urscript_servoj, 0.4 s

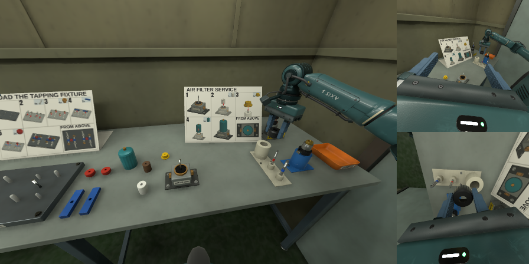R joints 93 42 -76 73 -92 106 -85, 551 -295 167, 0 1 -100, 90 43 0, 42. L joints 13 53 63 141 -65 80 3, 278 279 384, 74 -67 -7, -68 -73 -12, 110. Torso joints 378. Base. Head 0 33. Camera 119 0 446, 84 0 -54, 0 -100 0
servoj([1.6261, 0.7410, -1.3222, 1.2684, -1.6099, 1.8504, -1.4901]) # right
rq_move(158) # right
servoj([0.2308, 0.9246, 1.0982, 2.4679, -1.1408, 1.3926, 0.0555]) # left
rq_move(0) # left
set_torso([0.378])
set_base([0.000, 0.000, 0.0000])
set_head([0.0017, 0.5750])

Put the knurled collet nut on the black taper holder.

servoj([1.6347, 0.8893, -1.3258, 1.1845, -1.6381, 1.8604, -2.1934]) # right
rq_move(181) # right
